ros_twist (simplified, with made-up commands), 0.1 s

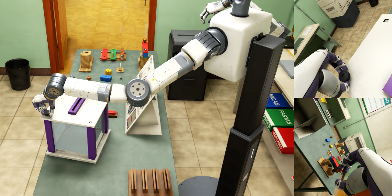R 428 -380 424, 42 -10 -90, 52 84 15, 22, tips 15 28 124, 24 65 125, 6 66 125, -10 41 66, -21 39 59. L 523 714 238, 1 0 -100, -99 -11 -1, 24, tips 13 -28 124, 23 -68 125, 6 -66 125, -10 -43 56, -22 -41 51. Base. Camera -586 1364 1134, 54 -64 -54, -75 -66 5

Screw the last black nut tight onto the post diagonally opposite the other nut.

right_twist: {linear: {x: 0.000, y: 0.000, z: 0.000}, angular: {x: 0.00, y: 0.00, z: 0.00}}
right_gripper: {position: 0.022}
right_thumb: {thumb_x: 0.000, thumb_y: 0.000, thumb_z: 0.000}
right_index: {index_x: 0.000, index_y: 0.000, index_z: 0.000}
right_middle: {middle_x: 0.000, middle_y: 0.000, middle_z: 0.000}
right_ring: {ring_x: 0.000, ring_y: 0.000, ring_z: 0.000}
right_little: {little_x: 0.000, little_y: 0.000, little_z: 0.000}
left_twist: {linear: {x: -0.003, y: 0.002, z: -0.007}, angular: {x: 0.00, y: 0.00, z: 0.00}}
left_gripper: {position: 0.037}
left_thumb: {thumb_x: 0.012, thumb_y: 0.071, thumb_z: -0.001}
left_index: {index_x: 0.001, index_y: -0.047, index_z: -0.001}
left_middle: {middle_x: 0.000, middle_y: -0.042, middle_z: 0.001}
left_ring: {ring_x: 0.001, ring_y: 0.023, ring_z: 0.042}
left_little: {little_x: -0.004, little_y: 0.000, little_z: 0.030}
cmd_vel: {linear: {x: 0.000, y: 0.000}, angular: {z: 0.00}}
